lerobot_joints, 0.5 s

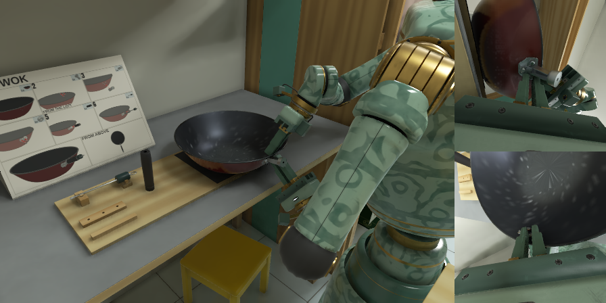R joints 58 1 -76 116 67 -114 -48, 364 134 99, 36 42 -84, 9 -91 -41, 8. L joints 24 41 -91 102 31 109 -10, 342 138 75, 80 -22 56, -58 -1 82, 7. Torso joints 287. Base. Camera 24 830 537, 49 -71 -50, -82 -57 1
{"right_j1.pos": 58.0, "right_j2.pos": 1.1, "right_j3.pos": -76.5, "right_j4.pos": 115.8, "right_j5.pos": 66.5, "right_j6.pos": -114.2, "right_j7.pos": -48.2, "right_grip.pos": 8, "left_j1.pos": 23.9, "left_j2.pos": 40.6, "left_j3.pos": -91.4, "left_j4.pos": 102.3, "left_j5.pos": 30.7, "left_j6.pos": 109.1, "left_j7.pos": -9.8, "left_grip.pos": 7, "t1.pos": 286.8, "forward.pos": 0.0, "left.pos": 0.0, "turn_left.pos": 0.0}

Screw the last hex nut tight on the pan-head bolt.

{"right_j1.pos": 58.0, "right_j2.pos": 1.1, "right_j3.pos": -76.5, "right_j4.pos": 115.7, "right_j5.pos": 66.6, "right_j6.pos": -114.2, "right_j7.pos": -48.2, "right_grip.pos": 5, "left_j1.pos": 22.7, "left_j2.pos": 40.7, "left_j3.pos": -89.8, "left_j4.pos": 102.5, "left_j5.pos": 31.1, "left_j6.pos": 107.4, "left_j7.pos": -12.6, "left_grip.pos": 20, "t1.pos": 286.9, "forward.pos": -0.2, "left.pos": 0.0, "turn_left.pos": 0.0}
